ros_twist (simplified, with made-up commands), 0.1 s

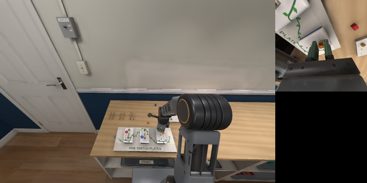R 413 -4 88, 0 0 -100, 93 -36 0, 20. Base. Camera 27 167 731, 80 0 -60, 1 -100 0

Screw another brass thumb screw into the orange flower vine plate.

twist: {linear: {x: 0.000, y: 0.000, z: 0.000}, angular: {x: 0.00, y: 0.00, z: 2.07}}
gripper: {position: 0.020}
cmd_vel: {linear: {x: 0.000, y: 0.000}, angular: {z: 0.00}}
